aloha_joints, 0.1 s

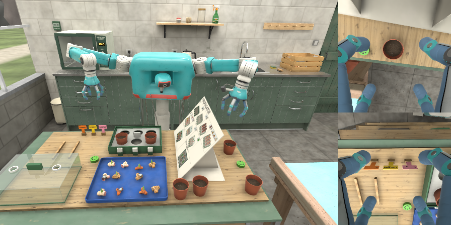R joints 72 101 -62 128 107 -87 -5, 326 -392 246, 0 -1 -100, 64 77 0, 80, tips 0 -46 123, 46 0 123, 0 46 123, -47 0 123. L joints 82 73 -68 79 -73 90 -97, 521 383 267, 5 -19 -98, -53 -84 14, 82, tips 0 47 123, 48 0 123, 0 -47 123, -47 0 123. Torso joints 537. Base. Camera 1414 94 692, -89 -3 -45, -4 100 2
[1.427, 1.275, -1.178, 1.376, -1.268, 1.575, -1.690, 0.65, 0.000, 0.047, 0.123, 0.048, 0.000, 0.123, 0.000, -0.047, 0.123, -0.047, 0.000, 0.123, 1.265, 1.767, -1.081, 2.231, 1.869, -1.526, -0.094, 0.63, 0.000, -0.046, 0.123, 0.046, 0.000, 0.123, 0.000, 0.046, 0.123, -0.047, 0.000, 0.123, 0.537, 0.000, 0.000, 0.000]

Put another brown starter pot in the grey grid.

[1.318, 1.290, -1.213, 1.381, -1.274, 1.447, -1.742, 0.65, 0.000, 0.048, 0.123, 0.048, 0.000, 0.123, 0.000, -0.047, 0.123, -0.048, 0.000, 0.123, 1.260, 1.767, -1.084, 2.234, 1.862, -1.520, -0.093, 0.63, 0.000, -0.047, 0.123, 0.047, 0.000, 0.123, 0.000, 0.046, 0.123, -0.046, 0.000, 0.123, 0.540, 0.000, 0.000, 0.000]
